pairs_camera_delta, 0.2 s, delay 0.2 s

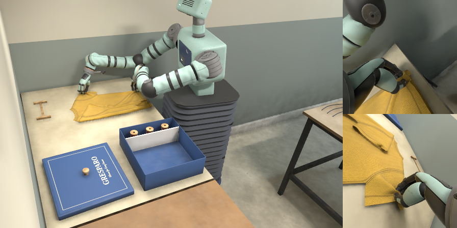R -522 -130 1781, -12 82 56, -46 45 -76, 1, tips 14 37 100, 18 49 102, 3 51 103. L -221 -140 1842, -8 83 55, 50 51 -70, 2, tips 14 -35 100, 17 -49 103, 3 -52 103. Base. Camera 923, 8 -83 -55

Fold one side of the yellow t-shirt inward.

R: position x=-1 y=+4 z=+0 rotation rx=+0.1 ry=+0.0 rz=+0.0 grip=-1 thumb thumb_x=+2 thumb_y=+10 thumb_z=-3 index index_x=-1 index_y=-9 index_z=-2 middle middle_x=+0 middle_y=-5 middle_z=-1 | L: position x=+1 y=+3 z=+1 grip=-2 thumb thumb_x=+1 thumb_y=-10 thumb_z=-3 index index_x=-1 index_y=+9 index_z=-2 middle middle_x=+0 middle_y=+5 middle_z=+0 | base forward=+0 left=+0 turn_left=+0.0
